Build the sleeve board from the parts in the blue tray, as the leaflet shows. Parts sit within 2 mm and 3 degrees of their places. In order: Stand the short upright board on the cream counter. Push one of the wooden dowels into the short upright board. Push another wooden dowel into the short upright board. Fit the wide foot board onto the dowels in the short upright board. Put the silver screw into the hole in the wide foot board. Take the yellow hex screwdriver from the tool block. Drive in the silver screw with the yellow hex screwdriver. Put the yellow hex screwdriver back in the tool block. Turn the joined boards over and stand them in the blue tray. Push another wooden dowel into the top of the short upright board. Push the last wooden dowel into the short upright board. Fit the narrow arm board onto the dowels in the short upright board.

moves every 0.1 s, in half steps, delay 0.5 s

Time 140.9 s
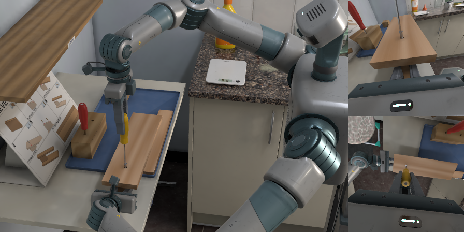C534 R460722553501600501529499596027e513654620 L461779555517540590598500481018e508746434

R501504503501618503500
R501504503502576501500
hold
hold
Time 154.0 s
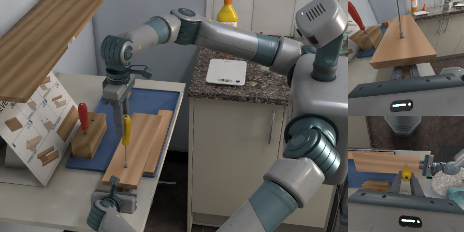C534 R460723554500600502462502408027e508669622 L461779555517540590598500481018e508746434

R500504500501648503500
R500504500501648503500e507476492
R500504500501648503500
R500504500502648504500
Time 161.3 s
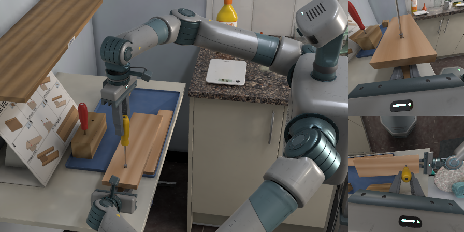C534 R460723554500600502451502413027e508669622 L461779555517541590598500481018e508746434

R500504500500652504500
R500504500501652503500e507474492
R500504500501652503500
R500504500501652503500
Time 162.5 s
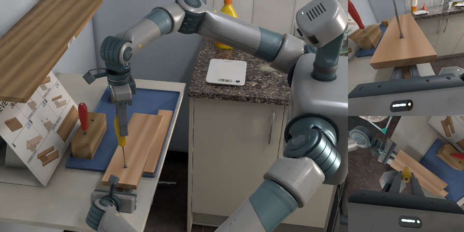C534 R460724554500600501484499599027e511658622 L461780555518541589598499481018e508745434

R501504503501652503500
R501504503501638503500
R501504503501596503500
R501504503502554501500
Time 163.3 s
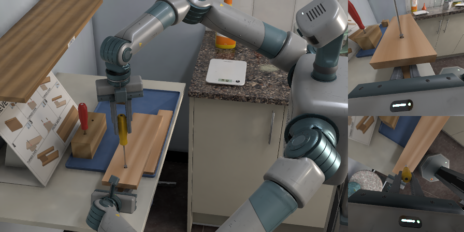C534 R460724553500600501599500510027e515648618 L461780555518541589598500481018e508746434

R502504504499506502529
hold
hold
hold
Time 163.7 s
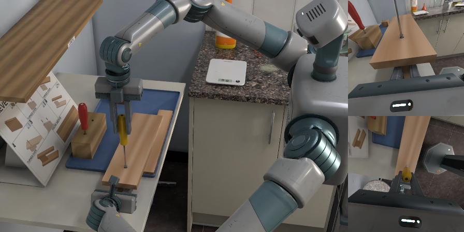C534 R460724553500600501599500489027e516646617 L461779555518541590598500481018e508746434

R502496501502500501500
R502498501500468500500
R502498501500424500500
R502498504501386498500
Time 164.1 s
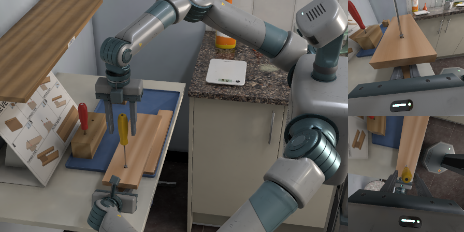C534 R460725554500600501599500487056e516647617 L461779555516541590598500482018e508746433

R502498504501366498500
R503498502501358498500
R502498501498356499500
R502498504500356500500
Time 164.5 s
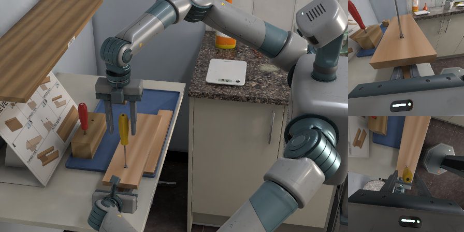C534 R460725553500600501600500495056e516646617 L461779555516541590598500482018e508746433

R502498504500358500500
R503498502501358498500
R502500501501356498500
R502498501499356497500
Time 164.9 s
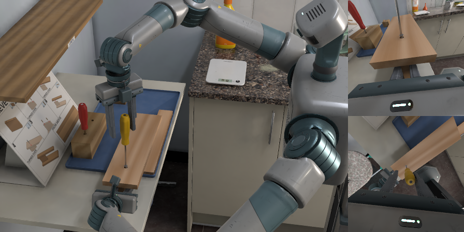C534 R460724553500600501577499564056e514652619 L461779555516541590598500482018e508746433

R502498501499356497500
R503498502498356499500
R503498502500356500500e491522499
R503498502500356500500
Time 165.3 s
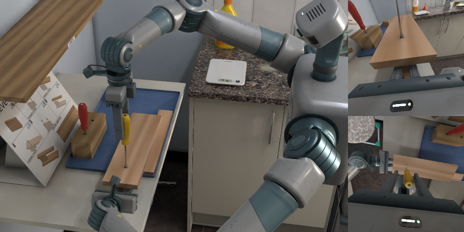C534 R460724554500600501506499600056e512657622 L461779555516541590598500482018e508746433

R503498502501356498500
R503500502501356498500
R502498501501356498500
R501498503501356498500
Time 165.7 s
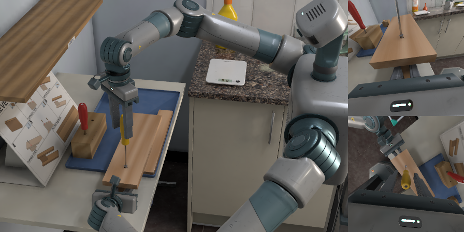C534 R460724553500600501431500573056e510662622 L461779555516541590598500482018e508746433

R502498501499356497500
R503498502499358497500
R503498502498358499500
R503498502500356500500
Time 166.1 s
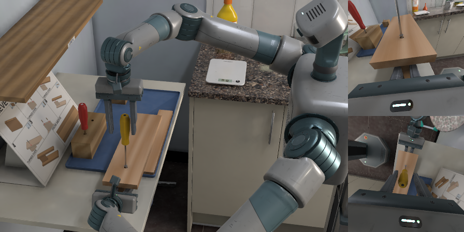C534 R460724553500600501400500500056e509665623 L461779555516541590598500482018e508746433

R502498504500356500500
R501498503501356498500
R502498501501358498500
R502498501501388498500
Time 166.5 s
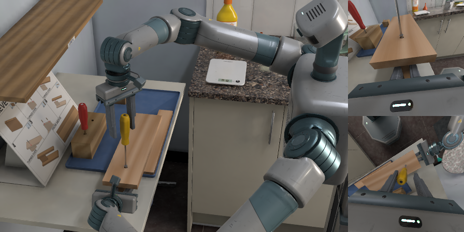C534 R460724553500600501431501427056e508669623 L461779555516541590598500482018e508746433

R503498502500432500500
hold
R503498502500492500460
R502498501500498500460
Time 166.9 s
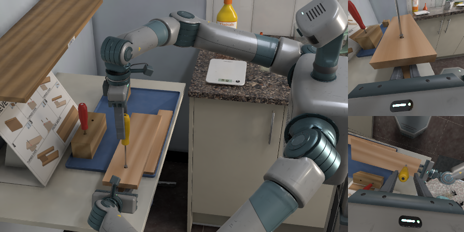C534 R460724554500600501506501400056e507672623 L461779555516541590598500482018e508746433

R502498501500500500460
R502500501500500500490
R503498502500502500490
R503500502499532502490
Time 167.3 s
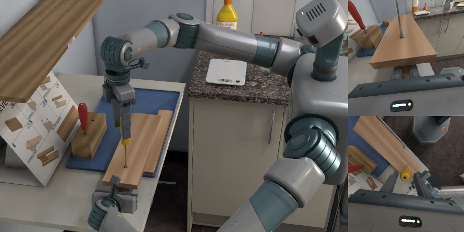C534 R460724554500600501544501410056e507673623 L461779555516541590598500482018e508746433

R503502502499576502500
R503502502499616502500e502484497
R502502501499640502500
R502502501499648502500
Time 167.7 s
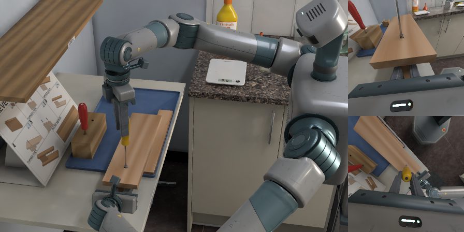C534 R460724553500600501544501410027e507673622 L461779555516541590598500482018e508746433

R502502501499650502500
R502502501499652502500
R502502501500652504500
R502502501500650504500
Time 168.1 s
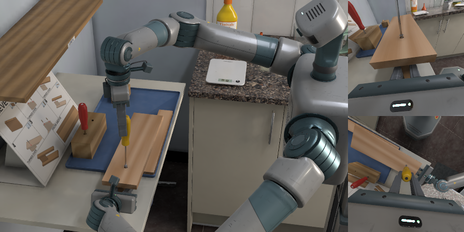C534 R460724554500600501506501400027e507672623 L461779555518541590598500480018e508746434

R500502500500650504500
R500504500501650503500
R500504500501650503500 L501500503
R500504500501650503500
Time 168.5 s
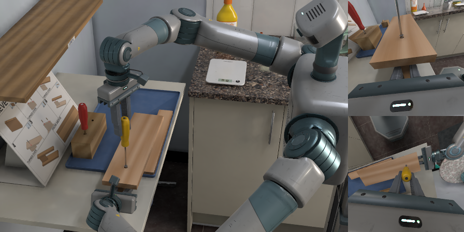C534 R460724554501600501432502427027e508669622 L461779555518541590598500480018e508746434

R500504500501650503500
R500504500501650503500
R500504500501650503500e508474491
R500504500501652503500
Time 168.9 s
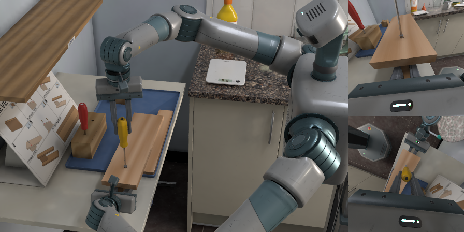C534 R460724554501600501401501489027e508667623 L461780555518541589598499480018e508746434

R501504503501652503500
R501504503501652503500
R501504503501650503500
R501504503501650503500
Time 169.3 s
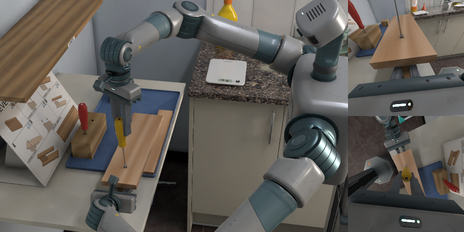C534 R460724554501600501431500572027e509663622 L461780555518541589598499480018e508746434

R501504503501650503500
R500504504501650503500
R500504504501650503500
R500504504501652503500
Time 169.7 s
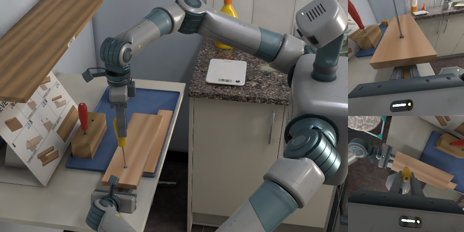C534 R461724553501600501506499600027e511658621 L461780555518541589598499481018e508746434

R501504503501650503500
R501504503501618503500
R502504504501574503500
hold
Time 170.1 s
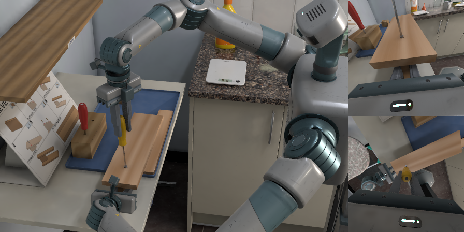C534 R460724553501600501576499565027e513654620 L461780555518541589598500480018e508746434

hold
hold
hold
hold
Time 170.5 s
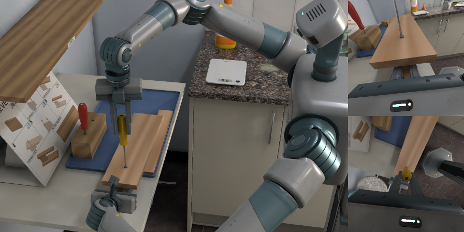C534 R460725553500600501600500498027e515649618 L461780555518541589598500480018e508746434

hold
R501504503502506501529
hold
hold
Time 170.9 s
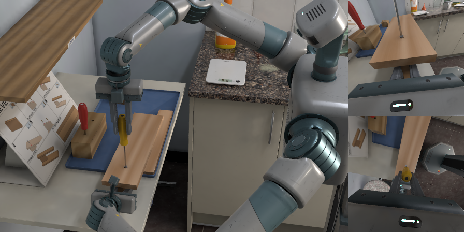C534 R460725553500600501599500490027e515648618 L461780555518541589598500480018e508746434

hold
R503498502500488500500
R503498502500448500500
R503498502498404499500
R503498502498374499500
R502498504501362498500
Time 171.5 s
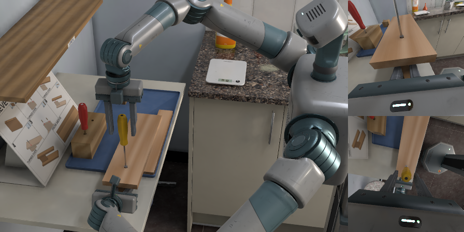C534 R460725553500600501599500488056e515648618 L461780555516541590598500482018e508746433

R501498503501358498500e486532504
R502498501501358498500
R502498501500358500500
R503498502498358499500
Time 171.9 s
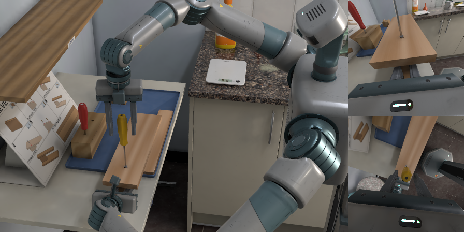C534 R460725553500600501599500511056e515650619 L461780555516541590598500482018e508746433

R503498502498356499500
R502498504501356498500
R502498501501356498500
R503498502501356498500
